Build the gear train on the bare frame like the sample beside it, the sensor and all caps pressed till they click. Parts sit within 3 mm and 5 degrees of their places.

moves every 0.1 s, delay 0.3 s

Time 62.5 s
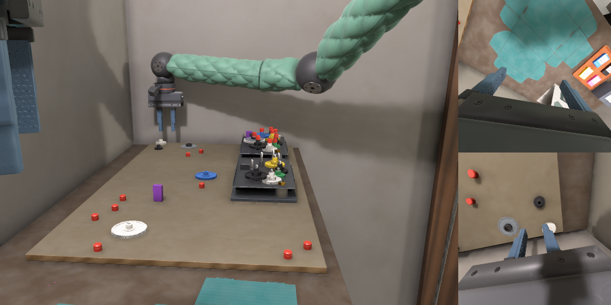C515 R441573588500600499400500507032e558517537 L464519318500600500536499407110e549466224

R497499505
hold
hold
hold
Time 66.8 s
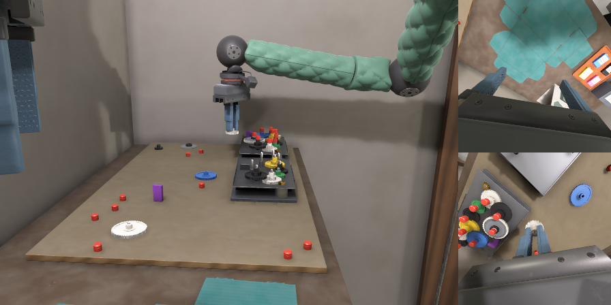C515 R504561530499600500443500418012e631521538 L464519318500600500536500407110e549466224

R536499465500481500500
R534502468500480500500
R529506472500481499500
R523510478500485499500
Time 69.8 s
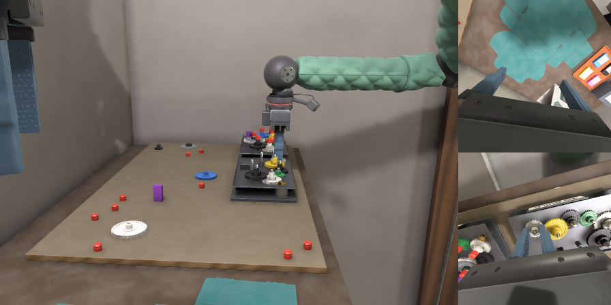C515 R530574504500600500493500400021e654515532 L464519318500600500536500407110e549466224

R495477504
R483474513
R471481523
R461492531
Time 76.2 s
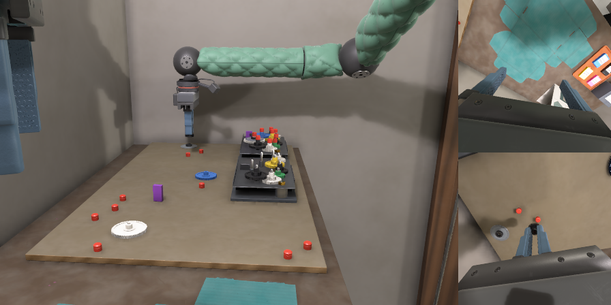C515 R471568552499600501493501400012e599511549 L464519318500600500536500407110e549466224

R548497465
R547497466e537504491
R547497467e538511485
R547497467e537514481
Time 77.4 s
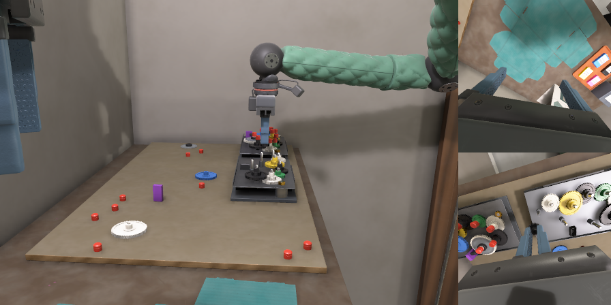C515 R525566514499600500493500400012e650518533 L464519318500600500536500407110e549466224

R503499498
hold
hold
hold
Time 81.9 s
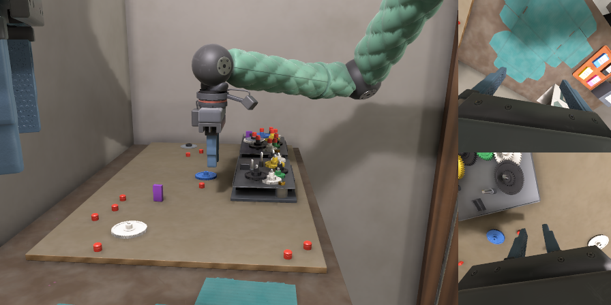C515 R486568463500600501493501400032e585522541 L464519318500600500536499407110e549466224

R468504460
R466504458
R463505457
R464505458
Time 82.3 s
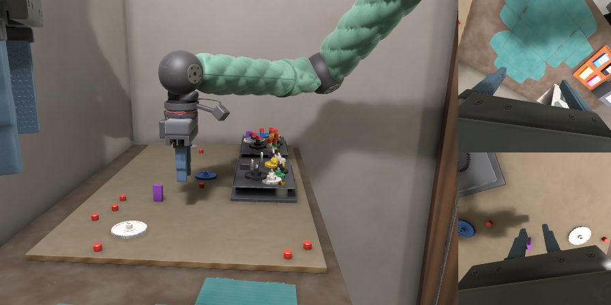C515 R472570447500600501493501400032e563523535 L464519318500600500536499407110e549466224

R469504463
R475503470
R484501479
R491500487
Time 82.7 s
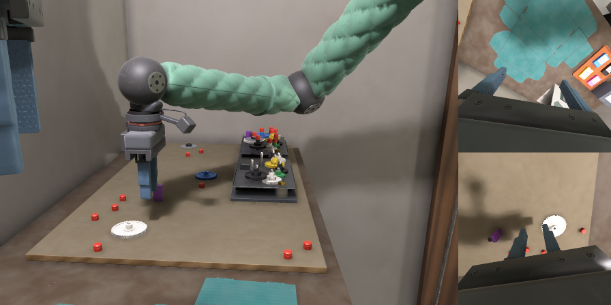C515 R457573430500600500493500400032e547533518 L464519318500600500536499407110e549466224

R497499494
hold
R501498500
hold
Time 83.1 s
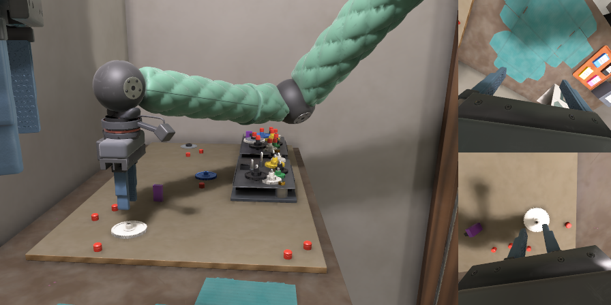C515 R452574423500600500493500400032e542536511 L464519318500600500536500407110e549466224

R501500499
R502506498
R502513497
R503519497
R502520498
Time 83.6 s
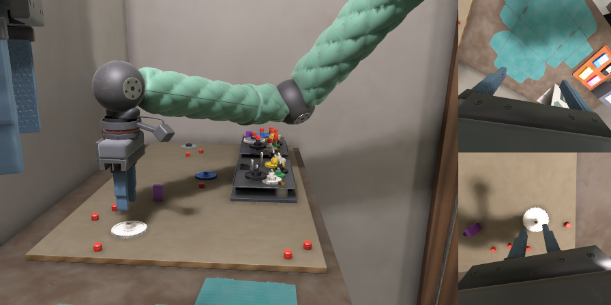C515 R452575423500600500493500400032e542537511 L464519318500600500536500407110e549466224

R502515499
R502509499
hold
R501499500
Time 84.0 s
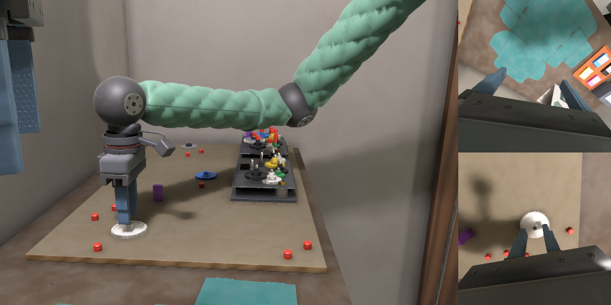C515 R452582423500600500493500400032e544539510 L464519318500600500536500407110e549466224

R501498500500500500468
hold
hold
hold
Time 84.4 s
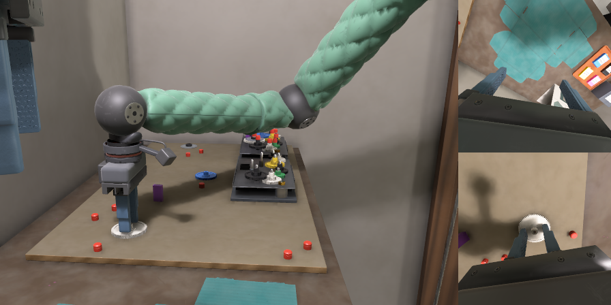C515 R452584423500600500493500400032e544539510 L464519318500600500536500407110e549466224

hold
hold
R502490501
R505481503
R514472512
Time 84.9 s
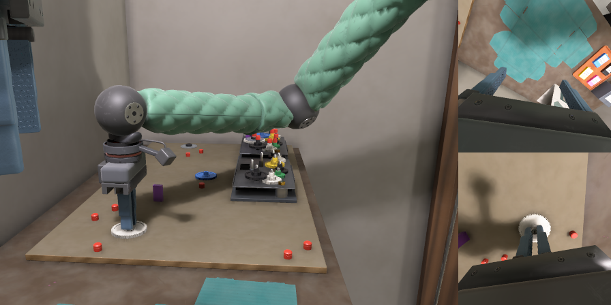C515 R452584423500600500493500400011e544539510 L464519318500600500536500407110e549466224

R524469522
R532471531
R537478535
R540483538
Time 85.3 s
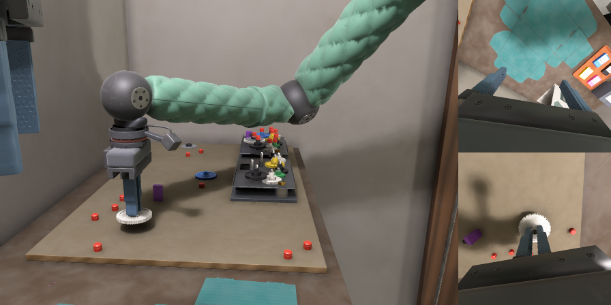C515 R457575428500600500493500400011e547535517 L464519318500600500536500407110e549466224

R540487538
R539491536e535475533
R537493534e539484525
R537493534e551505510
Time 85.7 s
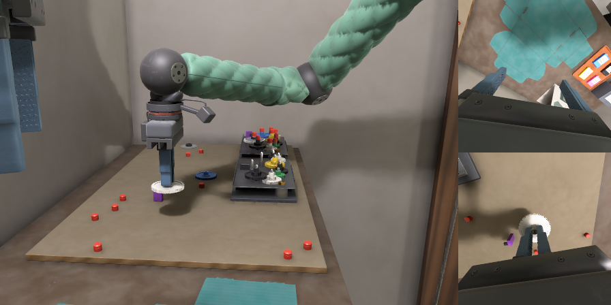C515 R473567443499600500493500400011e560523534 L464519318500600500536500407110e549466224

R539493536e558511505
R541494538e556500508
R539494538
R538495536
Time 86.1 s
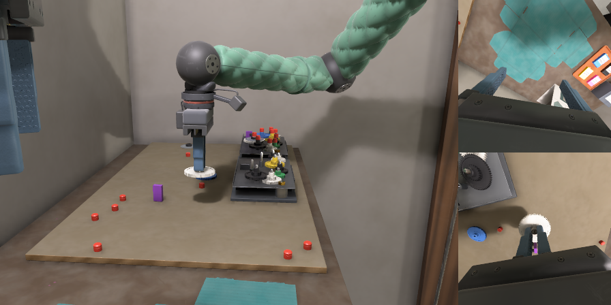C515 R488565458500600499493499400011e583521541 L464519318500600500536500407110e549466224

R538496536
R534497532
R529499527
R521501519
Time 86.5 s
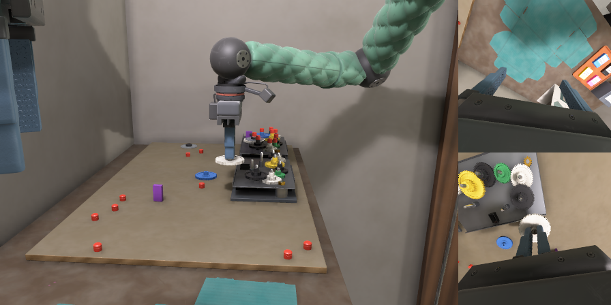C515 R505563475500600500493500400011e606515546 L464519318500600500536500407110e549466224

R513502511
R507502505
R503501502
hold
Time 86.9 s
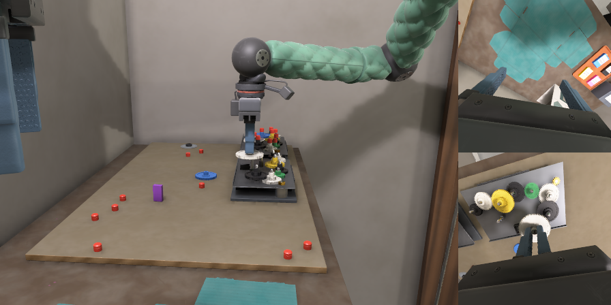C515 R512564482500600500493500400011e621512547 L464519318500600500536500407110e549466224

hold
hold
R502499499
R502501499
R501504500
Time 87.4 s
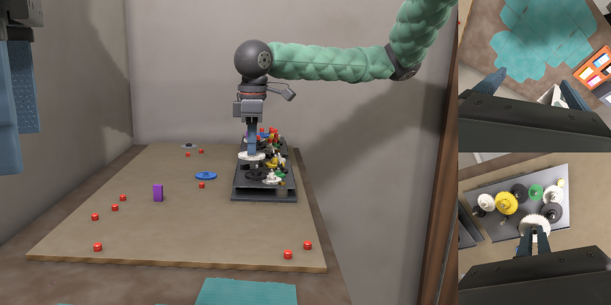C515 R512564483500600500493500400011e622512547 L464519318500600500536500407110e549466224

R501506500
R501507499
R501509499
R501510500
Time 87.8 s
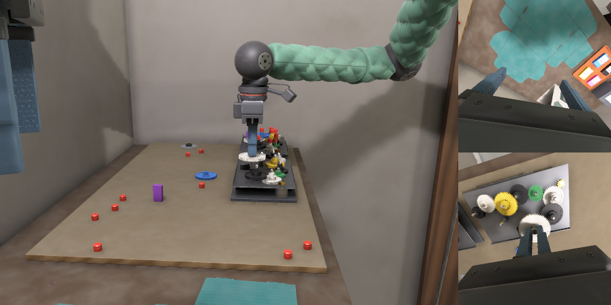C515 R512566483500600500493500400011e622512546 L464519318500600500536500407110e549466224

R501509500
R501506500
R501503500
hold
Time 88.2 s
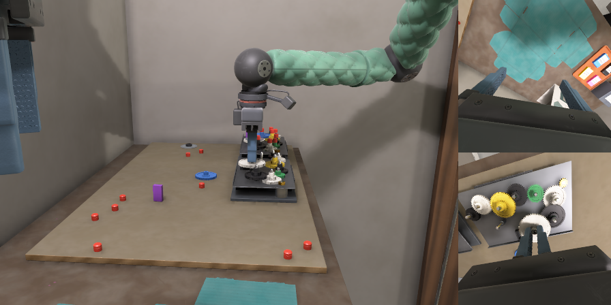C515 R512571483500600500493500400011e622513546 L464519318500600500536500407110e549466224

hold
R501499500500500501510
hold
hold
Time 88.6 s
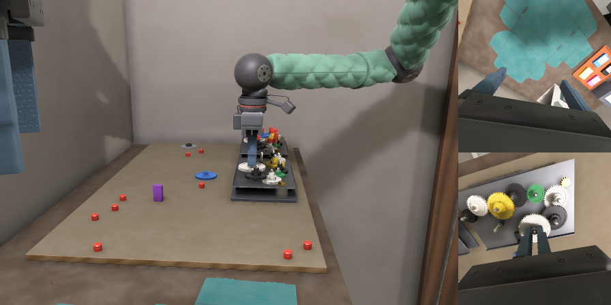C515 R512572483500600500493500400011e622513545 L464519318500600500536500407110e549466224

hold
R501497499
R501490499
R499482501
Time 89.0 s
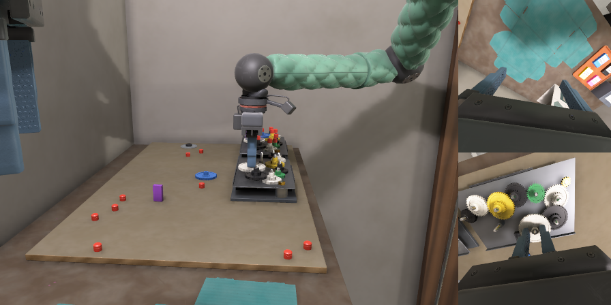C515 R512572483499600500493500400021e623513545 L464519318500600500536499407110e549466224

R488475509
R476475518500500500511
R465486526
R458499530
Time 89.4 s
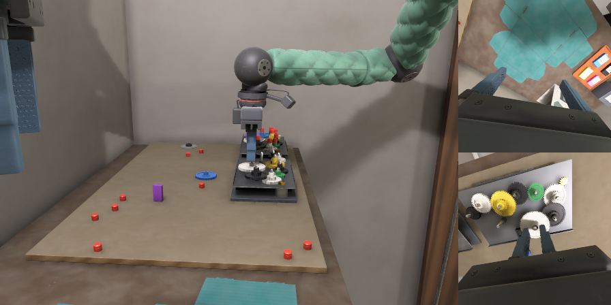C515 R510566484499600500493500400021e621512546 L464519318500600500536500407110e549466224

R458510529
R460514527
R470517522
R478517516
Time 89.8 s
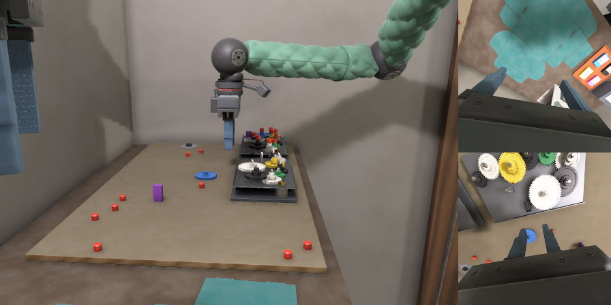C515 R494565495500600499493499400032e609511549 L464519318500600500536499407110e549466224

R488515509
R496511504
R500505501
hold
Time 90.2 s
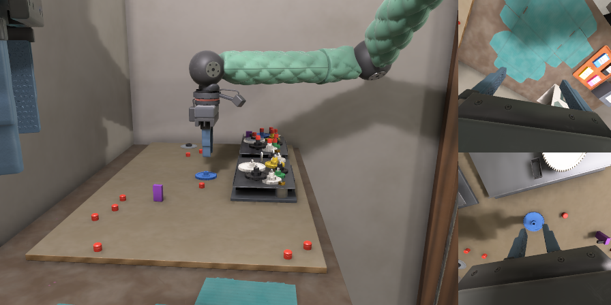C515 R483572503500600500493500400032e602511549 L464519318500600500536500407110e549466224

hold
hold
R501506499e492499501
R501514499
R501519499
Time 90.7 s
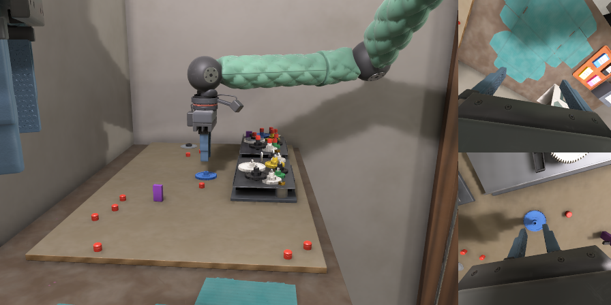C515 R483574503499600500493500400032e601512549 L464519318500600500536500407110e549466224

R501518499
R502514499
R502508499
R501503499
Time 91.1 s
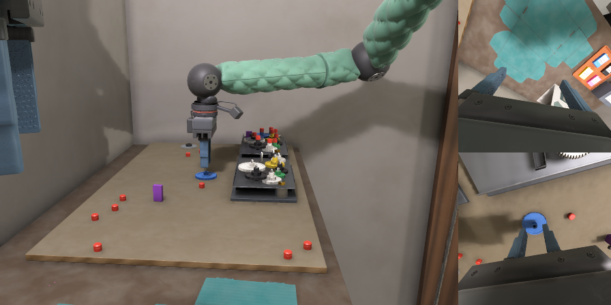C515 R483580503499600500493500400032e601513548 L464519318500600500536500407110e549466224

hold
hold
R502498500500500500468
hold
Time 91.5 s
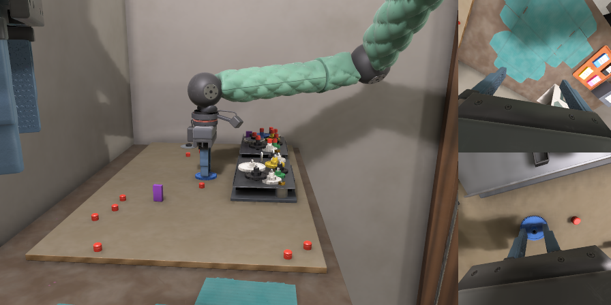C515 R483584503499600500493500400032e601514547 L464519318500600500536500407110e549466224

hold
hold
hold
hold
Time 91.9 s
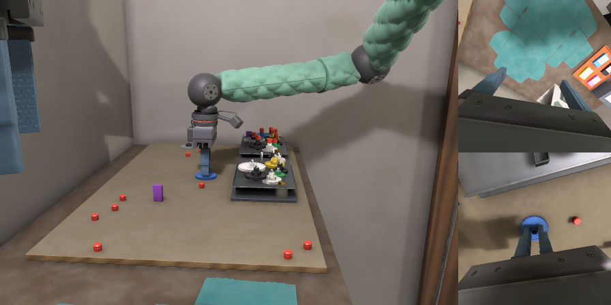C515 R483584503499600500493500400012e601514548 L464519318500600500536500407110e549466224

R502490499
R506481499
R517470498
R530465497
R543466495
R550473494
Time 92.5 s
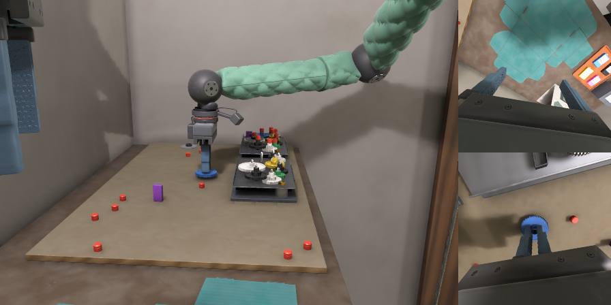C515 R485578503499600500493500400011e604512549 L464519318500600500536500407110e549466224

R552479494
R549483495
R541488495
R533493496
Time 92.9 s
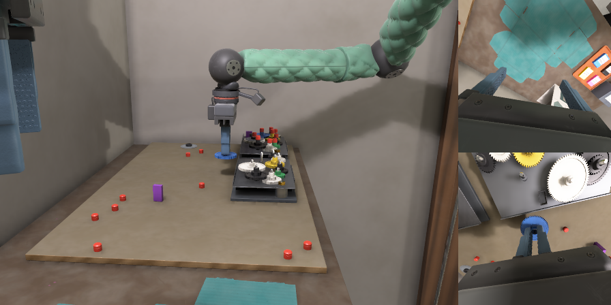C515 R501567501499600500493500400011e622509548 L464519318500600500536500407110e549466224

R522498497
R513501499
R506502499
hold
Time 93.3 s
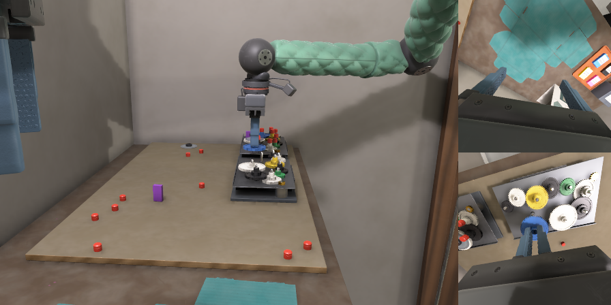C515 R517563499499600500493500400011e636507545 L464519318500600500536500407110e549466224

hold
hold
R502499500e496504499
R502501501e498512494
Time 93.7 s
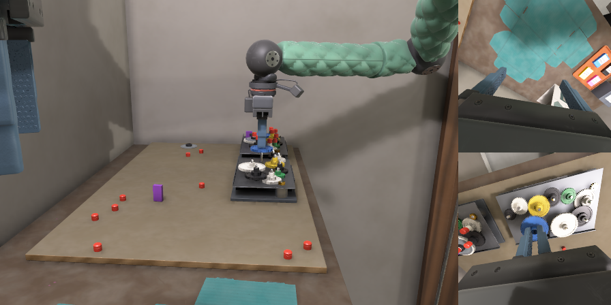C515 R519564499499600500493500400011e637507545 L464519318500600500536500407110e549466224

R502503500e499517490
R501505499e498518489
R501507499e496512493
R501510500
